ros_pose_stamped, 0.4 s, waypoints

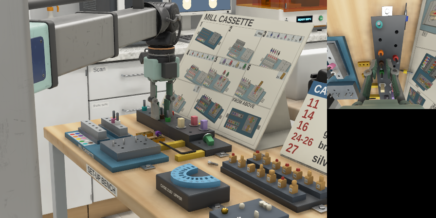R 578 -661 47, 0 0 -100, -1 -100 0, 23. Camera -529 -24 390, 84 -49 -25, -50 -86 -1
pose: {position: {x: 0.5780, y: -0.6615, z: 0.0467}, orientation: {x: -1.000, y: 0.005, z: 0.001, w: 0.001}}
gripper: {position: 0.0230}

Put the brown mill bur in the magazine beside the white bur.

pose: {position: {x: 0.5780, y: -0.6614, z: 0.0457}, orientation: {x: -1.000, y: 0.005, z: 0.002, w: 0.000}}
gripper: {position: 0.0090}
